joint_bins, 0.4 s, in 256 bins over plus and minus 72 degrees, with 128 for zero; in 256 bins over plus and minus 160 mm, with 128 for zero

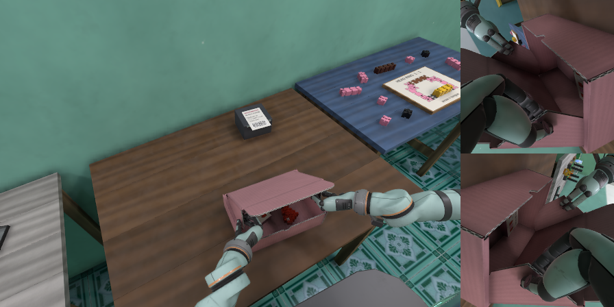R joints 15 60 -54 129 -6 -35 4, 393 -154 132, 87 -5 -48, 7 100 2, 0, tips 13 30 104, 15 40 104, 4 41 105. L joints 9 38 -41 124 22 -39 -38, 406 82 132, 88 -3 -48, 2 100 -3, 0, tips 13 -31 104, 17 -41 104, 3 -43 104. Torso joints 351. Base. Camera 118 209 768, 62 -23 -75, -40 -91 -5

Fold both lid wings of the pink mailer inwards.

127 128 128 128 126 129 128 0 128 128 128 128 127 127 128 128 128 128 129 127 128 127 129 127 0 128 128 128 128 128 128 128 128 128 128 128 128 128
